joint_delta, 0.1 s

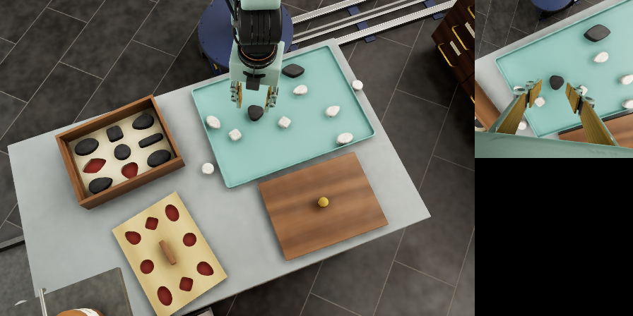R joints 20 40 108 -2 31 12, 725 -260 85, 0 -2 -100, 50 86 -1, 69. Torso joints 155. Camera 1200 -471 1083, -31 10 -94, 35 94 -2

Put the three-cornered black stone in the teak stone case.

R496508502510493525500
